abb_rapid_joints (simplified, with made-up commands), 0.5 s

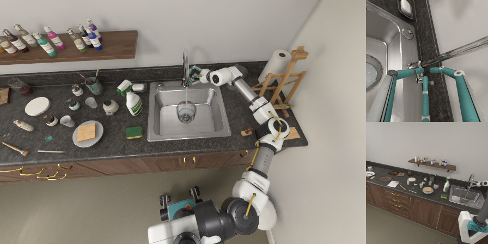R joints 100 51 -87 69 -83 42 -129, 865 -247 1049, 75 33 -58, 61 -68 41, 19, tips 0 -16 200, 13 8 199, -15 3 199. Torso joints 270. Base. Camera 135 -24 1776, 47 -11 -88, -23 -97 0
MoveAbsJ [100.0,50.7,-87.5,68.8,-83.1,41.6,-128.6], v10, fine, tool0;
g_MoveTo 18.9;
Set_thumb [0.0,-16.4,199.6];
Set_index [13.5,7.9,199.0];
Set_middle [-15.3,3.2,198.8];
Set_torso [269.8];
Set_base [0.0,0.0,0.0];

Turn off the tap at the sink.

MoveAbsJ [98.8,44.5,-84.9,56.4,-78.5,43.4,-137.3], v100, fine, tool0;
g_MoveTo 21.2;
Set_thumb [0.0,-16.2,199.4];
Set_index [13.7,8.2,199.1];
Set_middle [-13.6,13.0,200.7];
Set_base [0.0,-0.1,0.0];
